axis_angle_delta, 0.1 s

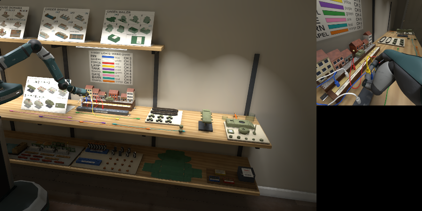R 450 531 140, -9 68 -73, 99 16 3, 2, tips 17 34 107, 19 57 107, 7 45 63. Base. Camera 1370 -1366 822, -13 93 -35, 99 15 4

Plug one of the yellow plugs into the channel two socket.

position: 0.9 1.7 -4.1; rotation: -0.23 -0.61 0.76 0.7; gripper: 0.0; thumb: 0.1 1.0 -0.5; index: 0.2 -0.9 -0.5; middle: 0.0 -0.1 0.1
base: 0.0 0.0 0.0
